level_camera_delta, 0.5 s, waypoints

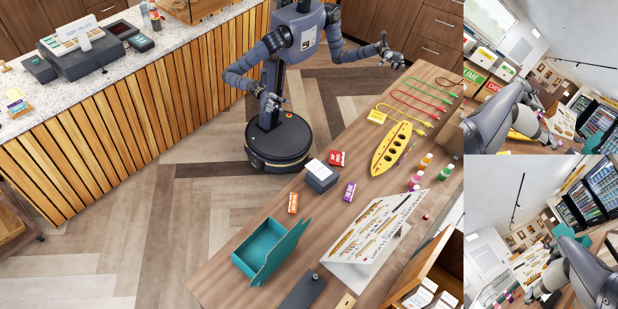R 225 1057 1129, 88 11 -46, -40 -35 -85, 72, tips 15 -12 123, 15 105 124, 6 44 75, -10 41 66, -21 39 60. L 813 1060 1427, -52 4 -85, -81 30 51, 72, tips 15 12 123, 15 -105 124, 6 -44 75, -10 -40 66, -21 -39 60. Base. Camera 1349, -1 78 62, 100 2 0

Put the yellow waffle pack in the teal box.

R606509412508482546499t500500500i500500500m500499500r500500500l501500500 L500500500500500500499t500500500i500500500m500501500r500500500l500500500
